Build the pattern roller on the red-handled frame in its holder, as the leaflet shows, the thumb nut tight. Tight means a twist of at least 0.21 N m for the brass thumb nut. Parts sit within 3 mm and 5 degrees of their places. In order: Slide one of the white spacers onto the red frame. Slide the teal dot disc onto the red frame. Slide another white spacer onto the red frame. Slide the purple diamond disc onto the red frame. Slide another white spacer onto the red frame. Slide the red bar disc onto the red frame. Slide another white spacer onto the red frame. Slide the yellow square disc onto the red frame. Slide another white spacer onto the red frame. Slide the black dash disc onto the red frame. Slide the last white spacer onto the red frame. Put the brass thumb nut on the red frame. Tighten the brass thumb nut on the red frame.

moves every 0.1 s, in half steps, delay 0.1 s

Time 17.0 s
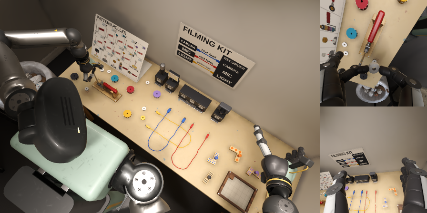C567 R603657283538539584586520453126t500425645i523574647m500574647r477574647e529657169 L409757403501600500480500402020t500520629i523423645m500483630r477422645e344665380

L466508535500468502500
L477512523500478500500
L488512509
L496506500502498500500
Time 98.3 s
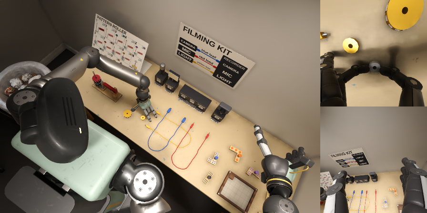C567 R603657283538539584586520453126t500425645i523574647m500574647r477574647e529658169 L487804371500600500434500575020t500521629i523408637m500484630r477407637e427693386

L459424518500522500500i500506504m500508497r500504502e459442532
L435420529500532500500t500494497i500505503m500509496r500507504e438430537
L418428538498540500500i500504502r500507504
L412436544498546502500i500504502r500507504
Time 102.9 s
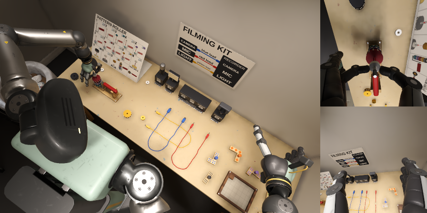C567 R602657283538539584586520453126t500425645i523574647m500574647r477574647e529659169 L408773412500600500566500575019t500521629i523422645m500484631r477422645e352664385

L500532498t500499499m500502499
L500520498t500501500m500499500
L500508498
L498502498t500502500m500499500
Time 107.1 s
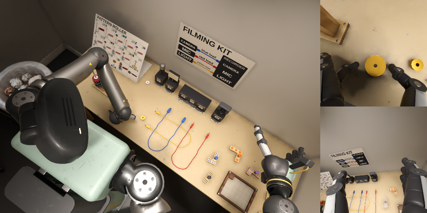C567 R603657283538539584586520453126t500425645i523574647m500574647r477574647e529658169 L460801361508589545595508468067t500543642i523401632m500459643r477397629e437689382

L500512500t500490489m500510489
L498508498t500492493m500509494
Lt500496500m500500501
Lt500501507i500498498m500504501r500502502
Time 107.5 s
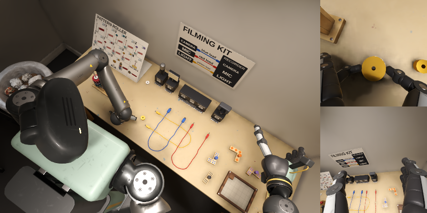C567 R603657283538539584586520453126t500425645i523574647m500574647r477574647e529658169 L460805361508589545595508468050t500534631i523401632m500467632r477397629e437692381

Lt500502509i500501501m500508500r500505504
Lt500501507i500505504m500511498r500506505
L498500502t500499504i500506505m500511496r500506505
L498500504t500496498i500506505m500511494r500506505
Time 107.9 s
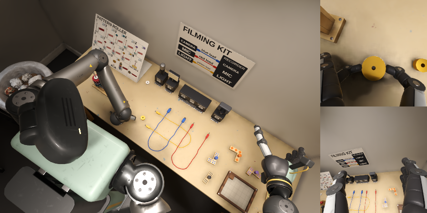C567 R603657283538539584586520453126t500425645i523574647m500574647r477574647e529658169 L460804360508589545594507468049t500535636i523403634m500468634r477402633e437691381

L498494504i500505504m500510494r500506505
L496476504t500495496i500504503m500508496r500507505
L490454508500498500500
L471430523500492500500t500493497m500506499
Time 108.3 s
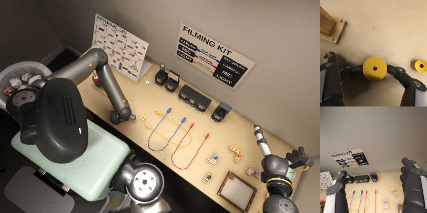C567 R603657283538539584586520453126t500425645i523574647m500574647r477574647e529658169 L460802361508589545594508468049t500537636i523409639m500470630r477408638e437690382

L450412540502486500500m500506499r500502501e479418531
L438408551502482500500r500502501e470398535
L431414559500480502500i500501500r500503502e444398536
L425426563500478502500r500504502
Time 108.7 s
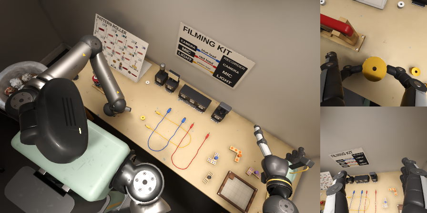C567 R603657283538539584586520453126t500425645i523574647m500574647r477574647e529658169 L451785369505589546597507477049t500536634i523410640m500469631r477412641e431674389

L421430567500476500500
L421440567500476500500i500504502r500502501
L419448568500476502500i500506503r500502501e367452512
L415452570500476502500i500506504r500503501
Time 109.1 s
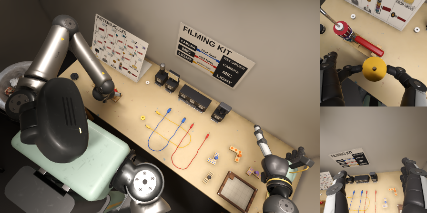C567 R603657283538539584586520453126t500425645i523574647m500574647r477574647e529658169 L435770383497589546600507493049t500536634i523413640m500469631r477416643e408657395

L417454570500476500500i500506503r500502501
L425462565502478500500i500504502r500502501
L435472555502480500500i500501500r500503501
L450488542500484500500i500501500r500502501
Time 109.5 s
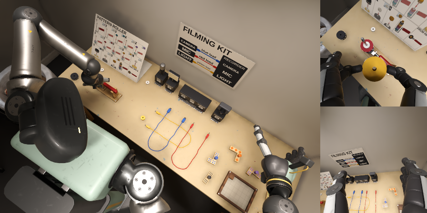C567 R603657283538539584586520453126t500425645i523574647m500574647r477574647e529658169 L417761398488589544599508511049t500536634i523420645m500469631r477419644e378649393

L467500529500490502500
L481504515502494502500i500502501r500502500
L494506504
hold
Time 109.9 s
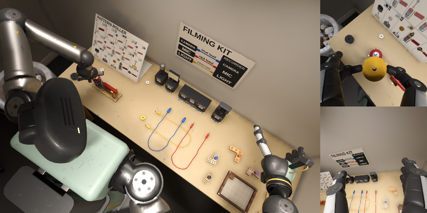C567 R603657283538539584586520453126t500425645i523574647m500574647r477574647e529658169 L409760404484589543598508519049t500536634i523421645m500469631r477421645e367649391

hold
hold
hold
hold
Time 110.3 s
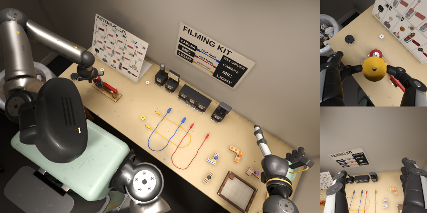C567 R603657283538539584586520453126t500425645i523574647m500574647r477574647e529658169 L410760404484589543598508520049t500536634i523422645m500469631r477423645e368650391

L496500508500500498500e480516495
L495500518502500496500e464522490
L491498530502500494500e453524484
L490496536502502494500e447524480
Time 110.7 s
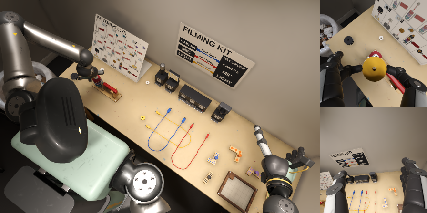C567 R603657283538539584586520453126t500425645i523574647m500574647r477574647e529658169 L409760407485589544598507520049t500536634i523422645m500469631r477423645e364652390

L491498530502500494500e459526484
L495498518502500496500e474516489
L498498508
hold
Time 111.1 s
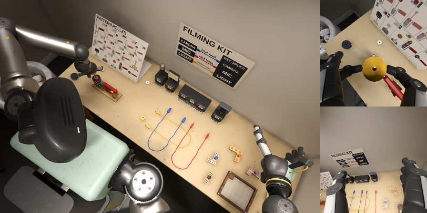C567 R602657283538539584586520453126t500425645i523574647m500574647r477574647e529658169 L408760413488589545598503520049t500536634i523422645m500469631r477423645e355657386

hold
hold
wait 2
L498500498
hold
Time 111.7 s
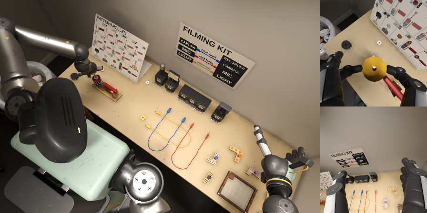C567 R603657283538539584586520453126t500425645i523574647m500574647r477574647e529658169 L408760413488589545598503519049t500536634i523422645m500469631r477423645e355657386

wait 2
L498502498
L498506498
L498508498
L498508498
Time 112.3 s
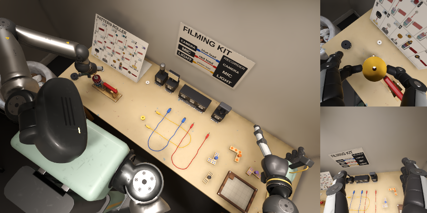C567 R603657283538539584586520453126t500425645i523574647m500574647r477574647e529658169 L408761413488589545598503519049t500536634i523422645m500469631r477423645e355657386

L498508498
L498510498e500514502
L498508498
hold
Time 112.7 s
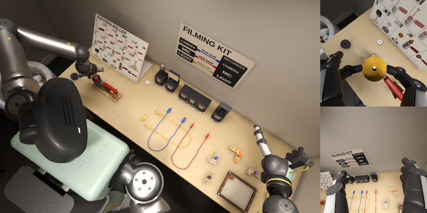C567 R603657283538539584586520453126t500425645i523574647m500574647r477574647e529658169 L408763413488588545598503519049t500536634i523422645m500469631r477423645e355659387

hold
L500512500
L500528500e502524502
L498548498e500544498
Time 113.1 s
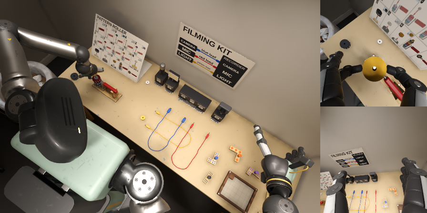C567 R603657283538539584586520453126t500425645i523574647m500574647r477574647e529658169 L408765413488588545598503520049t500536634i523422645m500469631r477423645e356660387

L498562498t500495498m500505499e498554500
L498552498t500498500m500502500
L498530498t500500501m500500501
L500512498t500501501m500500501
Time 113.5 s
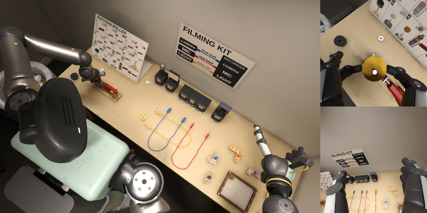C567 R603657283538539584586520453126t500425645i523574647m500574647r477574647e529658169 L408776413488589545598504520050t500536634i523422645m500468632r477423645e356669387

Lt500501502m500500502
Lt500502502m500499502
Lt500504505i500495498m500496506r500495498
Lt500507507i500489494m500492510r500489495
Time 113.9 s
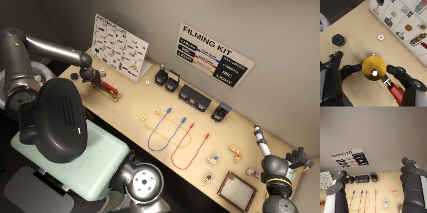C567 R603657283538539584586520453126t500425645i523574647m500574647r477574647e529658169 L408778413488588545598503519054t500538637i523422645m500466634r477423645e356670387

Lt500505505i500486492r500487493
L498498498i500487492r500484490
L501488486i500487491r500486490
L503474470t500499499i500490492r500489492
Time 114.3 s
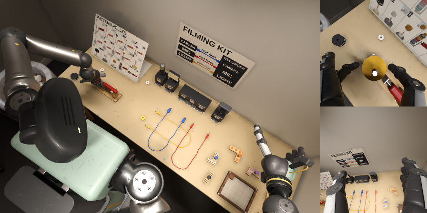C567 R603657283538539584586520453126t500425645i523574647m500574647r477574647e529658169 L408778413488588545598503520068t500544643i523407637m500459644r477407636e356670387

L508446458498502498500
L510418458492504498500t500504501i500496496m500501499r500496497
L502420506482508497500t500506502m500504494
L495446568472512497500t500502502m500507489
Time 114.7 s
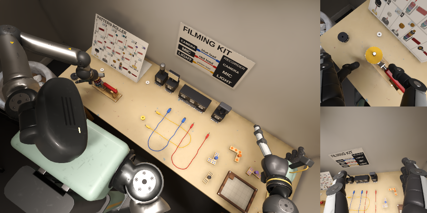C567 R603657283538539584586520453126t500425645i523574647m500574647r477574647e529658169 L410765405491590542599503517069t500546643i523401632m500460643r477398629e354666386

L492494598468516495500t500496498m500509489
L492544600468518495500t500491492m500509492
L492580590470516495500t500489488m500504497e537516524
L495594576476512497500t500489487m500503499e563524535
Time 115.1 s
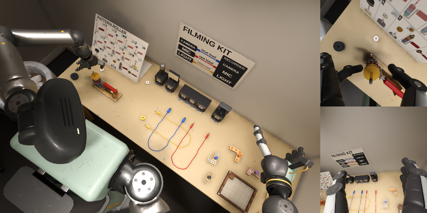C567 R602657283538539584586520453126t500425645i523574647m500574647r477574647e529658169 L409767425497598520600502505053t500541640i523401632m500471631r477397629e350664384

L495600564480510497500t500490491m500504500
L496604556482510497500t500492496
L496596544486510499500t500497501m500501499
L497584532490508500500t500504504i500498498m500504498r500502502
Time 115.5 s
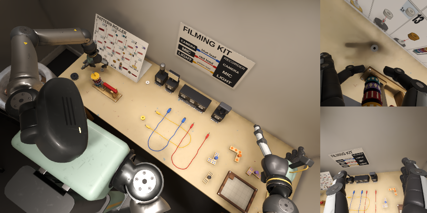C567 R603657283538539584586520452126t500425645i523574647m500574647r477574647e529658169 L408789438500600504600500496037t500529629i523401632m500474631r477397629e365672391

L497564522494504500500t500505501i500496497m500501500r500501500
L495546512t500500499m500500501
L498524506500500500500r500499499
L498512500
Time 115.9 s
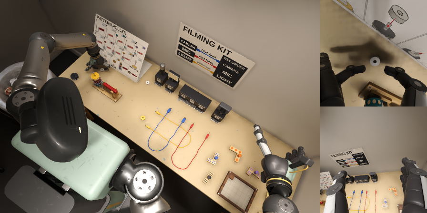C567 R603657283538539584586520453126t500425645i523574647m500574647r477574647e529658169 L407802443500600500600500494039t500532630i523399630m500475630r477401632e377682393

Lt500497499
Lm500501499
Lt500496499i500502502m500505498r500500499
Lt500497500i500500499m500499500r500498498
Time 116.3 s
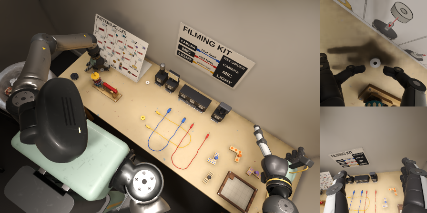C567 R603657283538539584586520453126t500425645i523574647m500574647r477574647e529658169 L407803443500600500600500494036t500529629i523398629m500475630r477399631e379683393

Lt500498500m500499501r500497497
L498500498r500497498
Li500498498r500496496
L500502500i500498498r500498498
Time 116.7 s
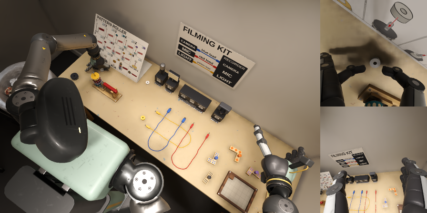C567 R603657283538539584586520453126t500425645i523574647m500574647r477574647e529658169 L407803443500600500600500494034t500527629i523401632m500475631r477399631e379683393

L502502504
L502506504
L500508502t500499500i500495496m500501500
L500510500t500495500m500505500
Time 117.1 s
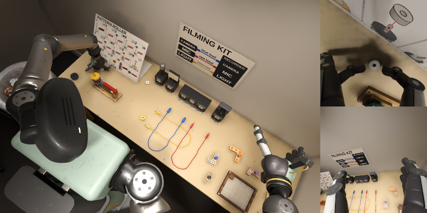C567 R603657283538539584586520453126t500425645i523574647m500574647r477574647e529658169 L408805444500600500600500494034t500527629i523402633m500475631r477398629e380684393

L500508500t500492500m500508500
L498506498t500489500m500507500
Lm500505500
L498502498t500504500m500501500
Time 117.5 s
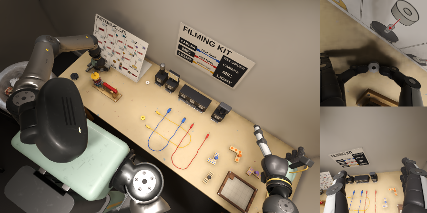C567 R603657283538539584586520453126t500425645i523574647m500574647r477574647e529658169 L408806444500600500600500494021t500519629i523399630m500481631r477398629e381685393

Lt500503498i500500499m500505497r500501501
Lt500502498i500502502m500507496r500506505
Li500504503m500505498
Lt500497499i500503502m500505499r500506505
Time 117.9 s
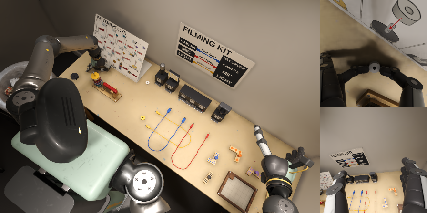C567 R603657283538539584586520453126t500425645i523574647m500574647r477574647e529658169 L408807444500600500600500494021t500522628i523401633m500484629r477401632e382686393

L500494498i500503502r500506505
L500490498i500506504r500506504
L498476498t500496499i500507505r500503502
L496458496t500495499i500507504m500506498r500502501
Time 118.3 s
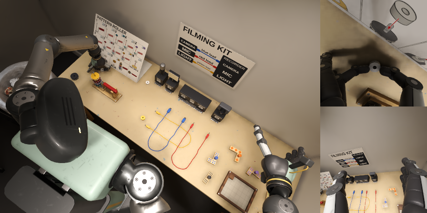C567 R603657283538539584586520453126t500425645i523574647m500574647r477574647e529658169 L408805444499600500600500494020t500522628i523406636m500484630r477408637e381685393

L499426486500496500500i500507504m500507497r500505503
L499398472500492500500t500494498i500507504m500509496r500507504
L498384462500488500500i500505503r500507504
L498382456500486500500i500506503r500507504
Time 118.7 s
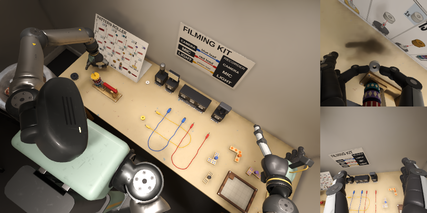C567 R603657283538539584586520453126t500425645i523574647m500574647r477574647e529658169 L408788440500600500600500498019t500521629i523415641m500484631r477413640e372675393

L498386450498484500500i500506503r500507504e443442481
L500390446498482500500
L501398434498478500500
L499412422498474500500
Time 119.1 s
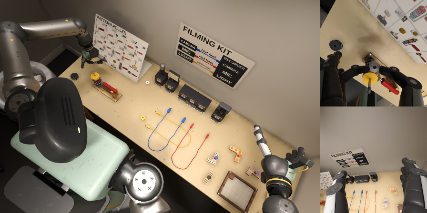C567 R603657283538539584586520453126t500425645i523574647m500574647r477574647e529658169 L409764429500600501599500510019t500521629i523420644m500484631r477420644e358663388

L500450418498474502500
L499492422498476502500
L501518442498482500500
L500526464498488500500
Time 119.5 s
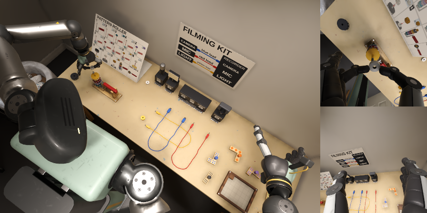C567 R603657283538539584586520453126t500425645i523574647m500574647r477574647e529658169 L409756412500600500596500528019t500521629i523421644m500484631r477421645e348660383

L501520482
L498512492i500502501r500501500
L498504498
hold
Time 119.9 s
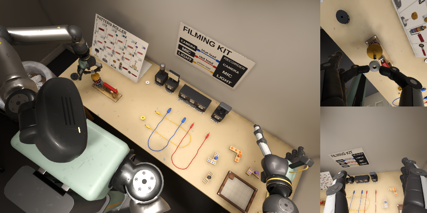C567 R603657283538539584586520453126t500425645i523574647m500574647r477574647e529658169 L409760409500600500595500532019t500521629i523422645m500484631r477422645e347662382

L498500498
hold
hold
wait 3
L498502504
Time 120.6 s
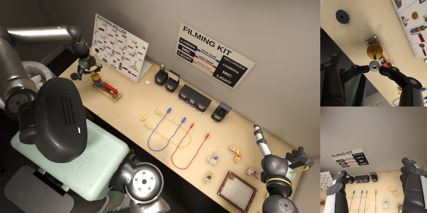C567 R603657283538539584586520453126t500425645i523574647m500574647r477574647e529658169 L409760409500600500595500532019t500521629i523423645m500484631r477422645e347662382

L496504508
L496504508
L496504508
L496506508
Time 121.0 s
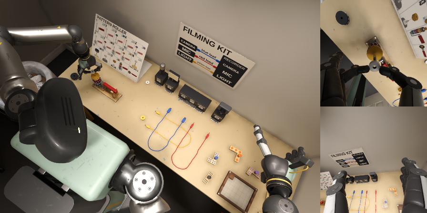C567 R603657283538539584586520453126t500425645i523574647m500574647r477574647e529658169 L409761410500600500595500532019t500521629i523423645m500484631r477422645e348663382

L498506506
L498508502
L498510500
L498510498
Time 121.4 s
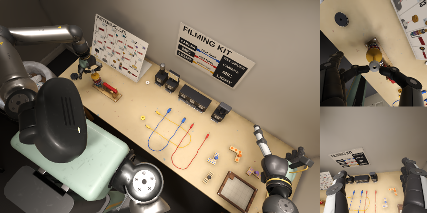C567 R603657283538539584586520453126t500425645i523574647m500574647r477574647e529658169 L408763412500600500595500532019t500521629i523423645m500484631r477422645e348663383

L498506498
hold
L500500498
L500500498
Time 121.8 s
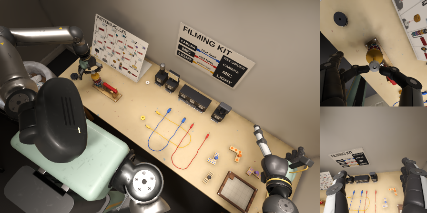C567 R603657283538539584586520453126t500425645i523574647m500574647r477574647e529658169 L408764412500600500595501532019t500521629i523423645m500484631r477422645e348664383

hold
L498502498
L498510498
L498522498
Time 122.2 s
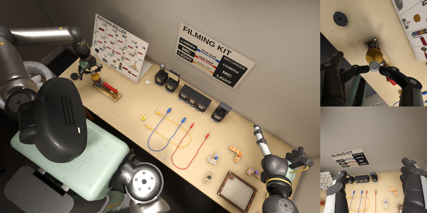C567 R603657283538539584586520453126t500425645i523574647m500574647r477574647e529658169 L408765412500600500595500532019t500521629i523423645m500484631r477422645e349664383

L500536498
L500542498t500496498m500506498e512506507
L498532498t500499500m500501500
L500514500t500501500m500499500
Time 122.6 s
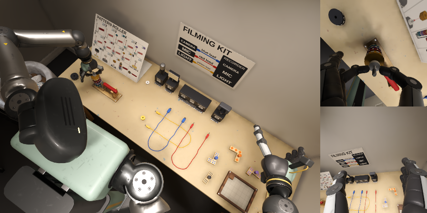C567 R603657283538539584586520453126t500425645i523574647m500574647r477574647e529658169 L408772412500600499595501532019t500521629i523423645m500484631r477422645e350666384

L498506498
Lt500502500m500498500
Lt500502500
Lt500505500i500495498m500495500r500496498
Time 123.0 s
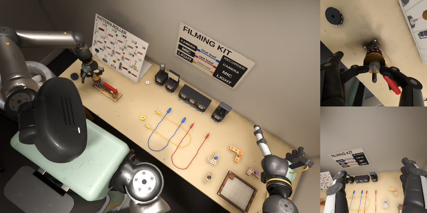C567 R603657283538539584586520453126t500425645i523574647m500574647r477574647e529658169 L408774412500600500595500532021t500522629i523423645m500483631r477422645e351666384

L498492498t500506500i500487493m500492500r500487493
L498474498t500504500i500486492r500483490
L494450500502498500500i500487492r500484490
L482422505508500502500i500488491r500488492
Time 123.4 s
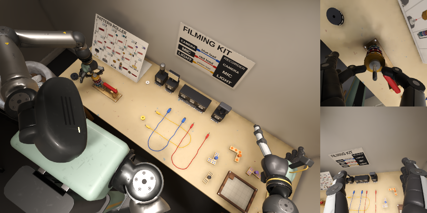C567 R603657283538539584586520453126t500425645i523574647m500574647r477574647e529658169 L408772412500600500595501532033t500526629i523412640m500476631r477411639e350666384

L462416510516500507500i500490492r500492494
L429452519527500513500i500492494
L409500526537500518500t500501500m500499499r500498498
L407542526537502518500t500505500m500495499
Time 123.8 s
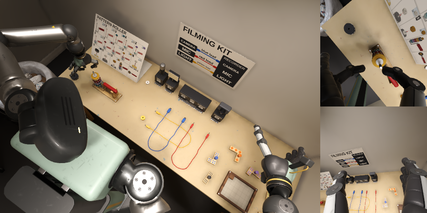C567 R603657283538539584586520453126t500425645i523574647m500574647r477574647e529658169 L400758415495599512595501532035t500527629i523399631m500474631r477399631e342662378

L413568526535502516500t500508502m500492502r500499499
L419584522533502515500t500511507m500490507
L425588521531500515500t500512512m500489512
L429592519529500513500t500509511m500491510
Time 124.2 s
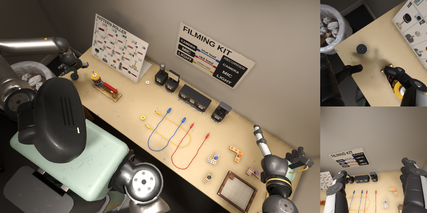C567 R602657283538539584586520453126t500425645i523574647m500574647r477574647e529658169 L381771421483591537595505532049t500534631i523397629m500467633r477398630e333667371

L435590515526502511500
L445580512522502509500m500499502
L460566508518502507500t500501501e504532500
L472550505514502505500t500499499e504532498
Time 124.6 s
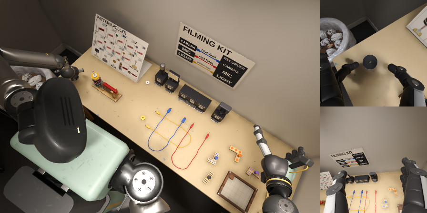C567 R602657283538539584586520453126t500425645i523574647m500574647r477574647e529658169 L367789426475581553594508532068t500544643i523397629m500458643r477398629e333673370

L482536501t500499498
L494520502504500500500
L498510498
L500504496
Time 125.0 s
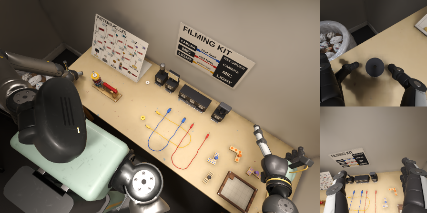C567 R602657283538539584586520453126t500425645i523574647m500574647r477574647e529658169 L362797427473577558594508532067t500543642i523397629m500458643r477398629e335678370

hold
hold
hold
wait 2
L502498500
